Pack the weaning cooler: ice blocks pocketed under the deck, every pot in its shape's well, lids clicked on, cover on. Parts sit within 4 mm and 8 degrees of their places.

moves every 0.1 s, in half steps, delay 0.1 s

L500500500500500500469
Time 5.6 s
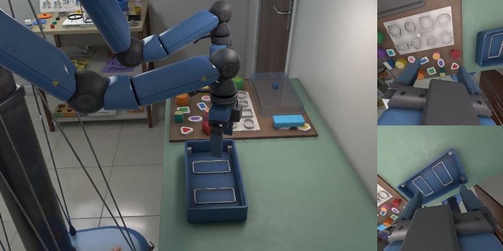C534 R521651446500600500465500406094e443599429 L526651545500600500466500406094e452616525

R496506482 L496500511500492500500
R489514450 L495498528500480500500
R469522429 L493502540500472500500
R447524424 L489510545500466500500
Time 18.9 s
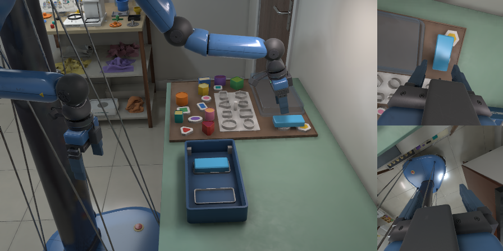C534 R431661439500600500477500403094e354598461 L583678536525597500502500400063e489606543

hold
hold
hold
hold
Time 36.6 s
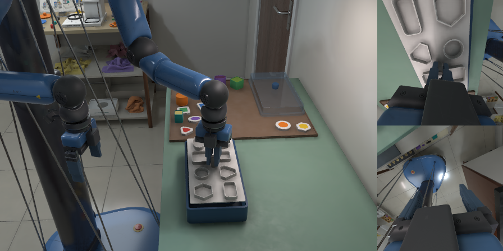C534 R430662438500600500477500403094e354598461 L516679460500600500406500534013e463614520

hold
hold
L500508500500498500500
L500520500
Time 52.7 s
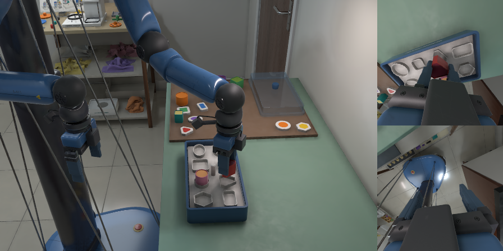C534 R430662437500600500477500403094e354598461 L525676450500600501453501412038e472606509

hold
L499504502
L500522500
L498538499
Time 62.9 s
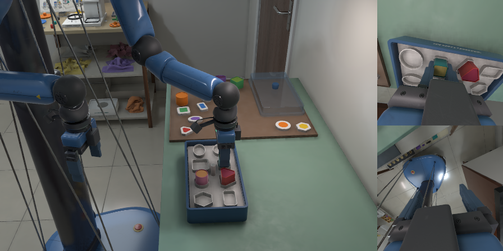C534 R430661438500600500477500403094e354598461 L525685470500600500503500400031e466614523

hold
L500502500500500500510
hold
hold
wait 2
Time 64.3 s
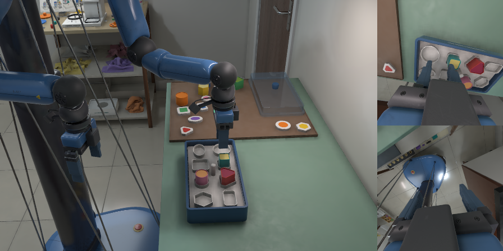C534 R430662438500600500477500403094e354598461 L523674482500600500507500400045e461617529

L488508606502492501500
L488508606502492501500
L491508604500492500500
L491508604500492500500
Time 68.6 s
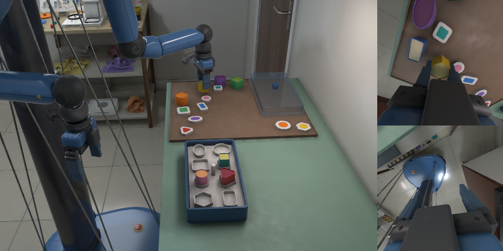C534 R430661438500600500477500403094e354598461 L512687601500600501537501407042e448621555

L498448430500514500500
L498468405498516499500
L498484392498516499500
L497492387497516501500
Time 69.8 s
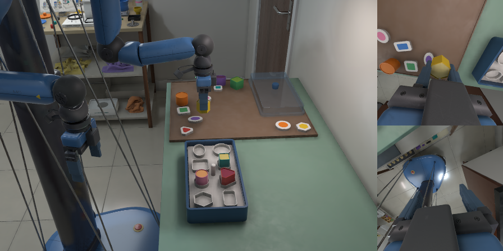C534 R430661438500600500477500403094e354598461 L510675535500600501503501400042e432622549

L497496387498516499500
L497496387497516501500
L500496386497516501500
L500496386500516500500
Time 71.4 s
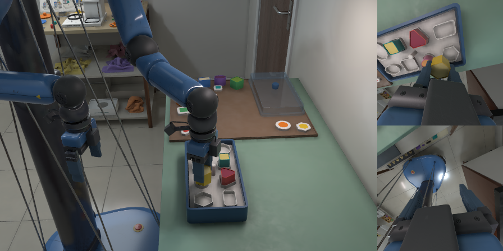C534 R430662438500600500477500403094e354598461 L508673438500600501456501410042e464608507

L500514468
L501504492
hold
L499500502
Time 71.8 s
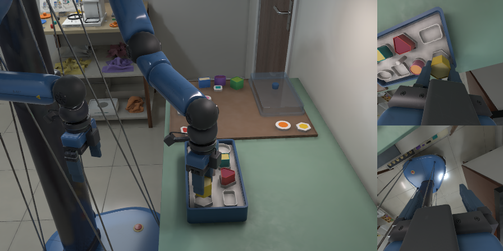C534 R430662437500600500477500403094e354598461 L507675432500600500453500412042e467603499

L500502500
L501520498
L500538500
L500538500
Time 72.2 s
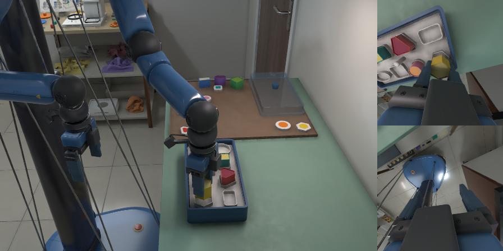C534 R430661438500600500477500403094e354598461 L507679432500600500453500412042e467602499

L500528500
L500518500
L499514502
hold
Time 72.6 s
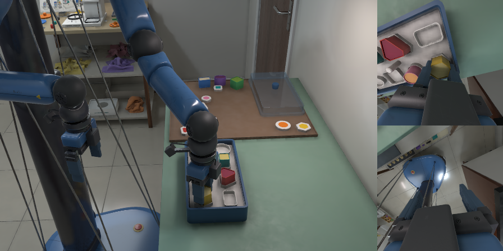C534 R430662438500600500477500403094e354598461 L507685432500600500453500412042e468600497

hold
L500502500500500500510
hold
hold
hold
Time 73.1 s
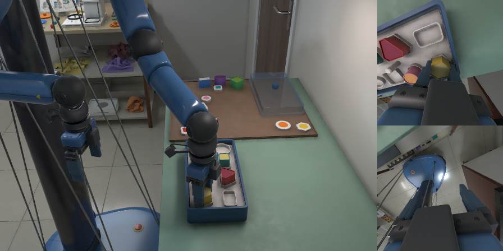C534 R430662438500600500477500403094e354598461 L507685432500600500453500412047e469600497

L501494498
L500468500
L500446506500500500494
L505450537500498500500
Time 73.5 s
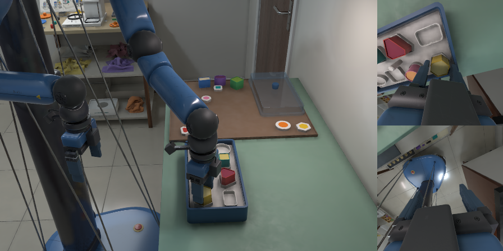C534 R430662437500600500477500403094e354598461 L507681432500600500453500412052e468601498

L508464570500494500500
L511484594502492501500
L514498604502490501500
L513504607502490501500
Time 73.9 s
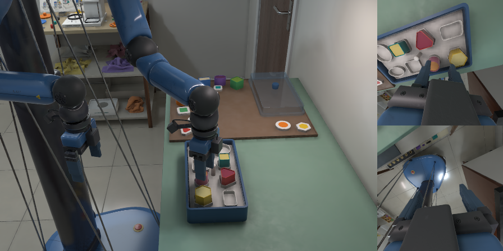C534 R430661438500600500477500403094e354598461 L509674448500600500457500410046e464610511

L513506607502492501500
L514506606500492500500
L512506605500492500500
L511506607502492501500
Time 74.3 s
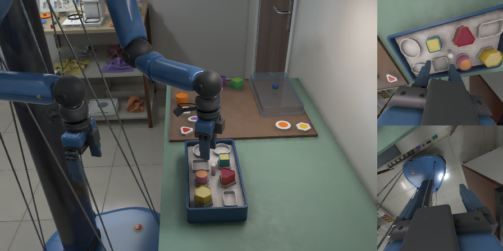C534 R430662438500600500477500403094e354598461 L513675471500600499463499407046e458617527

L513506607502492501500
L514506606502490501500
L514504604501490498500
L514504604501492498500
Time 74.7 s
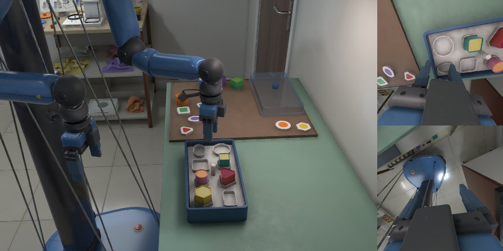C534 R430661438500600500477500403094e354598461 L516676494500600500470500405046e451621538

L512506605502492501500
L514506606502492501500
L514504604503492499500
L514504604503492499500
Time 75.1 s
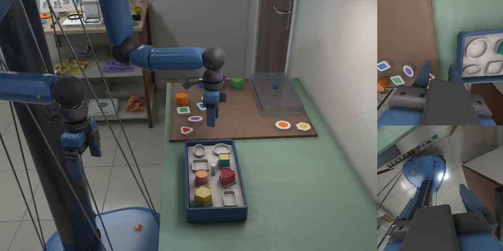C534 R430661438500600500477500403094e354598461 L518677517500600500476499403046e444622545

L514504606500492500500
L515504606500490500500
L514506606503490499500
L514506606503492499500
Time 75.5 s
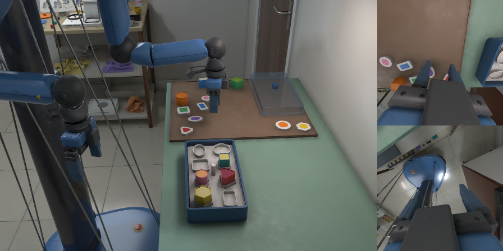C534 R430661438500600500477500403094e354598461 L521678540500600499482499402046e442622547

L514506606502492501500
L515504606502492501500
L516504604502492501500
L515504606502492501500
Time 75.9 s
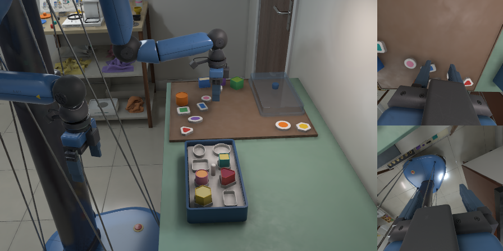C534 R430661438500600500477500403094e354598461 L524679563500600499488499401046e445622549

L515504606503492499500
L515504606503490499500
L515504606502490501500
L515504606502492501500
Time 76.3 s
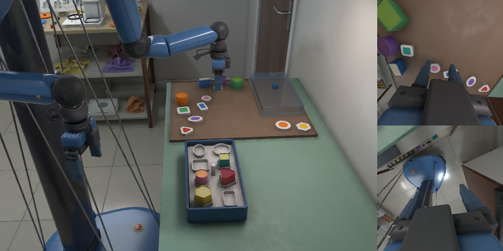C534 R430661438500600500477500403094e354598461 L527681587500600500495500400046e453621554

L515504606502492501500
L515504606500492500500
L514504604501492498500
L511506588503492499500
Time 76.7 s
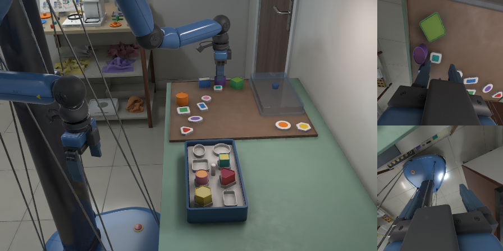C534 R430661438500600500477500403094e354598461 L530682610500600499501499400046e463617564

L510506566502494501500
L507504536
L503500511
hold
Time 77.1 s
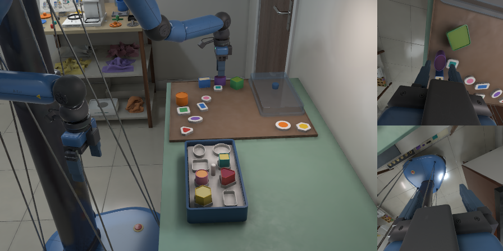C534 R430661438500600500477500403094e354598461 L532683622500600499505499400046e470612573

hold
hold
hold
L498520499
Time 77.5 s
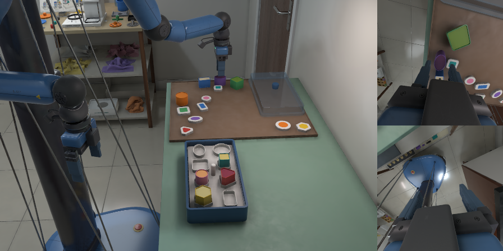C534 R430662438500600500477500403094e354598461 L532683622500600500505500400046e470612573

L499540497500502500500
L499546497
L500538500
L498522499
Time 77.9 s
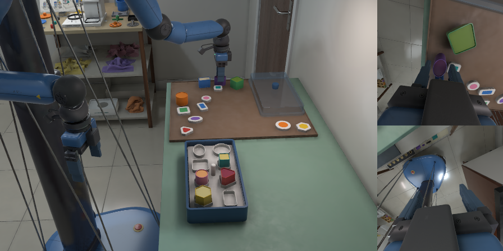C534 R430661438500600500477500403094e354598461 L532691621500600500504500400046e471612574

hold
L500500500
L500500500500500500475
hold
hold
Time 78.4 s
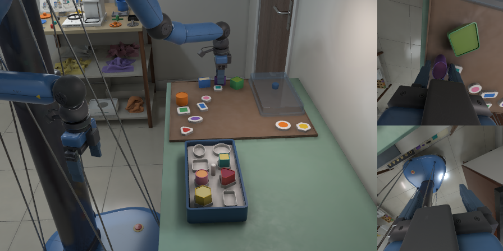C534 R430661438500600500477500403094e354598461 L532693621500600500504500400046e472611574

hold
hold
hold
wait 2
L500480500
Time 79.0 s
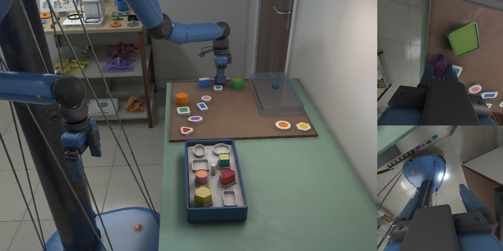C534 R430661438500600500477500403094e354598461 L532693621500600500504500400031e472611574

L499460496500502500500
L496448480500510500500
L492448460500520500500
L487460432500528500500
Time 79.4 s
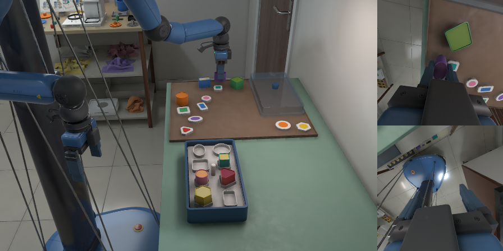C534 R430661438500600500477500403094e354598461 L531686620500600500501500400031e469613571

L481476410500532500500
L481488399500534500500
L481494397500534500500
L479496396497534501500
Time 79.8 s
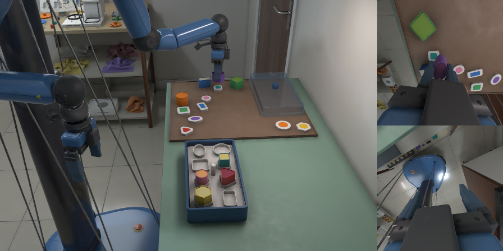C534 R430662438500600500477500403094e354598461 L528680602500600501478501403031e459619560

L481496397497534501500
L481496399498534499500
L481496399500534500500
L479496396500534500500
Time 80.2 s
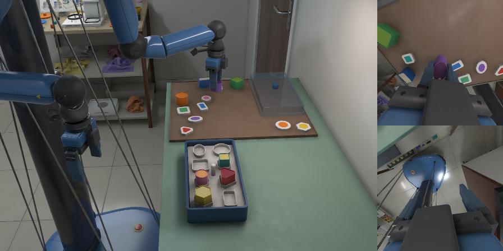C534 R430661438500600500477500403094e354598461 L524678579500600500454501411031e448621551

L479496396497534501500
L481496399497534501500
L481496399498532499500
L481496397498532499500
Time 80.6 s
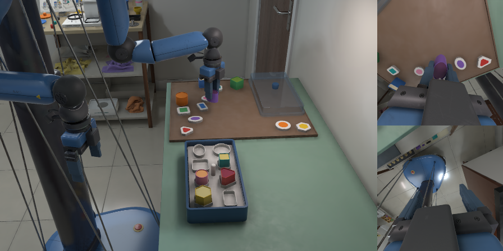C534 R430662438500600500477500403094e354598461 L519677557500600501432500426031e440622548

L481496397498534499500
L483496399498534499500
L481496397499534502500
L481494397499534502500
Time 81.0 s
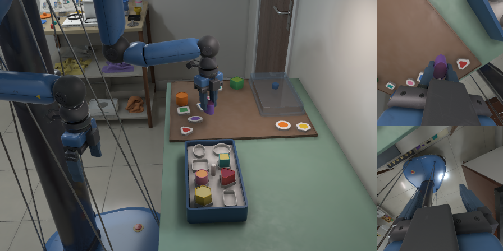C534 R430661438500600500477500403094e354598461 L515676535501600501416501446031e436622548

L481494397497534501500
L481496397498532499500
L481496397498532499500
L481494397497534501500
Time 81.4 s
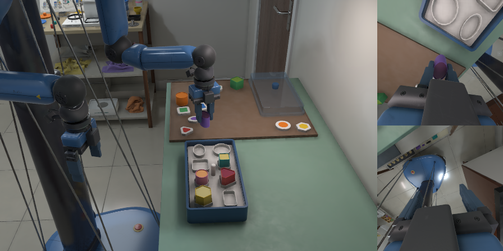C534 R430661438500600500477500403094e354598461 L510675512500600501405501468031e439622547

L482496401499532502500
L486502415500528500500
L490506436498522499500
L495504465
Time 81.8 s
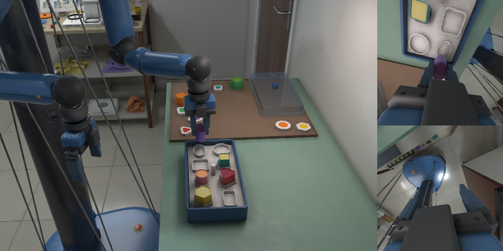C534 R430662438500600500477500403094e354598461 L506675492500600501400500492031e445622542

hold
hold
hold
L500520500500502500500
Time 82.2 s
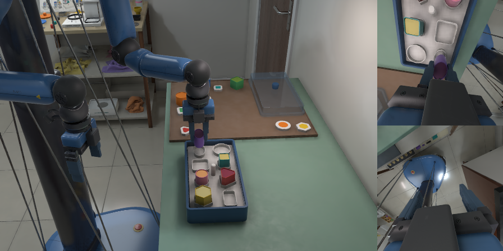C534 R430661438500600500477500403094e354598461 L506676487500600500400500496031e446621541

L501540498
L501540498
L500528500
L500520500
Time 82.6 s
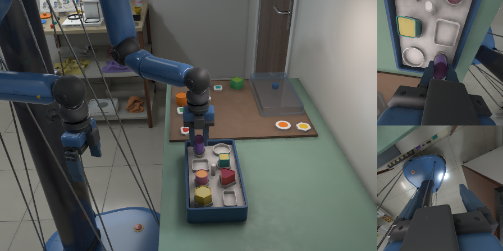C534 R430662438500600500477500403094e354598461 L506682487500600500400500497031e446621540

L499514502
L500506500
hold
hold
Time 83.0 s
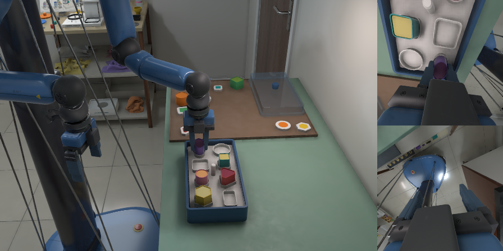C534 R430661438500600500477500403094e354598461 L506685487500600500400500497031e446621540

L500502500500500500510
hold
hold
hold
L500484500
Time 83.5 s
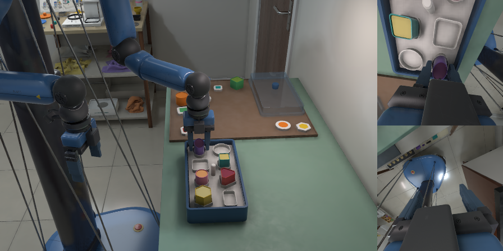C534 R430662438500600500477500403094e354598461 L506685487500600500400500497042e446621540

L500454500
L506444519500496500516
L517454552500492500500
L526474580500488500500
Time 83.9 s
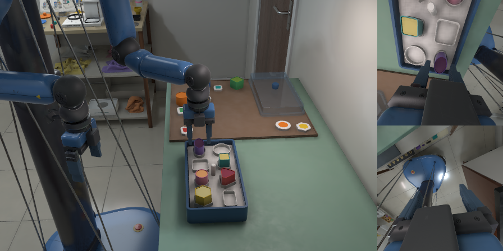C534 R430662438500600500477500403094e354598461 L506678489501600500400501496055e445622541

L532494595500486500500
L536504600500486500500
L536508602502486501500
L536508602502486501500
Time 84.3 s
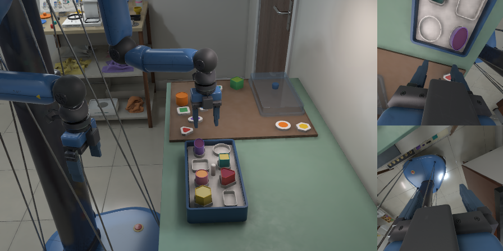C534 R430661438500600500477500403094e354598461 L513675508500600499401500486057e442622545

L534508602502486501500
L534508602503486499500
L536508602501486498500
L536508602500486500500
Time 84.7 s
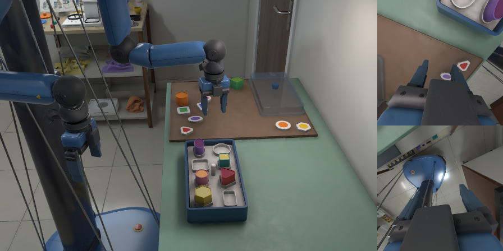C534 R430662438500600500477500403094e354598461 L521676530500600500403500476057e442622547

L538508603502486501500
L538508603503486499500
L536508600503486499500
L536508602502486501500
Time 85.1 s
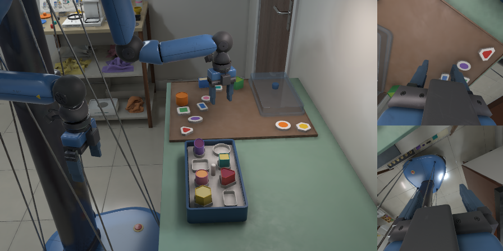C534 R430661438500600500477500403094e354598461 L529678553500600499406500466057e449621548

L536506602502486501500
L536506602503486499500
L536506602503486499500
L536506602500486500500
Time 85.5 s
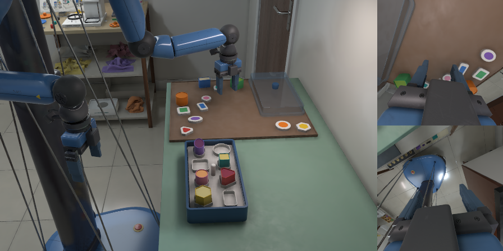C534 R430661438500600500477500403094e354598461 L536680575500600500410500456057e459619554

L538506603500486500500
L538508603503486499500
L534506600502486501500
L531506590502488501500
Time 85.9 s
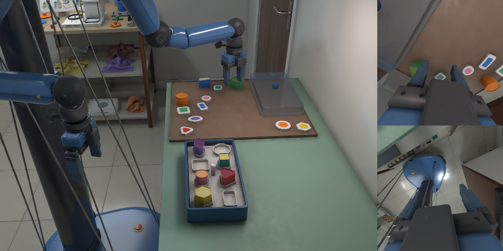C534 R430661438500600500477500403094e354598461 L544682597500600500415500447057e472614564

L527506576503490499500
L518506552501492498500
hold
L501498503
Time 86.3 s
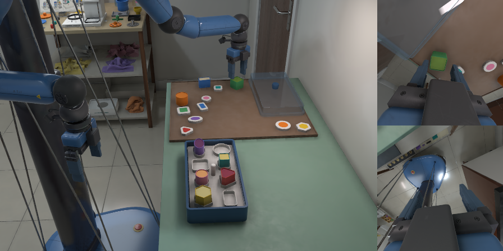C534 R430661438500600500477500403094e354598461 L550683614500600500420500440057e483605574

hold
hold
hold
L500522500
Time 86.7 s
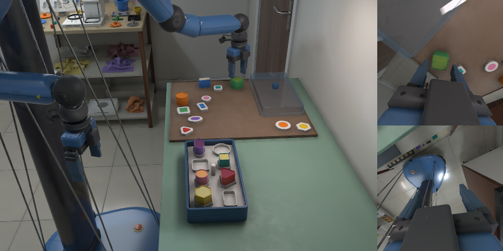C534 R430662438500600500477500403094e354598461 L550683614500600500420500440057e483605575

L497542501
L497544501
L500538500
L500522500
